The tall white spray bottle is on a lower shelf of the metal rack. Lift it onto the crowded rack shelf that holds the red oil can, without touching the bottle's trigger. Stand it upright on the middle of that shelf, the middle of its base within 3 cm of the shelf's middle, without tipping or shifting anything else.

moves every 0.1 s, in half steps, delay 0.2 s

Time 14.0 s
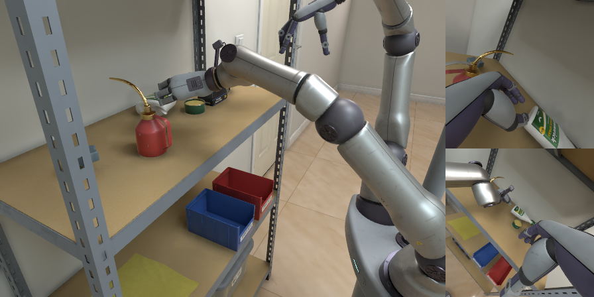C529 R559547487500600500403500525106t516488636i528615637m506616638r482616634 L461575477450546573582499557026t516466637i524427638m506418638r485414634

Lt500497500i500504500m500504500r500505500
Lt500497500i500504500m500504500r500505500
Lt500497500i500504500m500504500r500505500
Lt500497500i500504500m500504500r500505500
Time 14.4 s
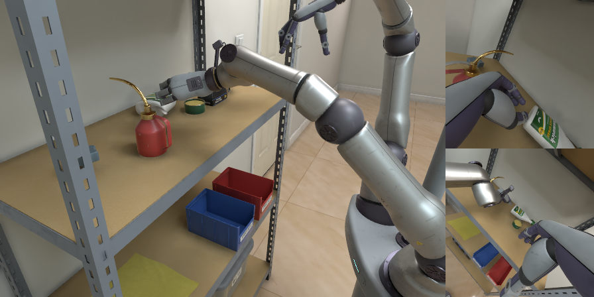C529 R559547487500600500403500525106t516488636i528615637m505616638r482616634 L461575477450546573582499557017t517462637i524432638m506424637r486421634

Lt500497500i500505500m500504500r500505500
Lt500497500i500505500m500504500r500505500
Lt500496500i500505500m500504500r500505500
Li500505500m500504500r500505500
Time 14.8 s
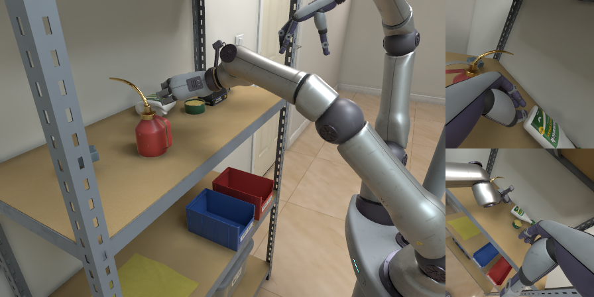C529 R559547487500600500403500525106t516488636i528615637m506616638r482616634 L461575477450546573582499557009t517458637i523437638m506429637r486427634

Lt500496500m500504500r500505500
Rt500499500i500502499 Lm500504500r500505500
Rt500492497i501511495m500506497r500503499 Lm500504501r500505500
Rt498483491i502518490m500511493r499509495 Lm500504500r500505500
